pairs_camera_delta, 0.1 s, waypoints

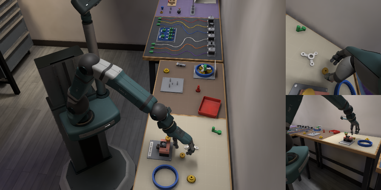R 183 246 1261, 6 73 68, 87 30 -39, 41, tips 15 19 124, 24 75 126, 6 75 126. Base. Camera 1117, -5 -73 -68

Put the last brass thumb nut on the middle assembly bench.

position x=-26 y=-38 z=-3 rotation rx=+0.1 ry=-0.1 rz=+0.0 grip=+1 thumb thumb_x=+0 thumb_y=-1 thumb_z=+0 index index_x=+0 index_y=+0 index_z=+0 middle middle_x=+0 middle_y=+0 middle_z=+0 | base forward=+0 left=+0 turn_left=+0.0
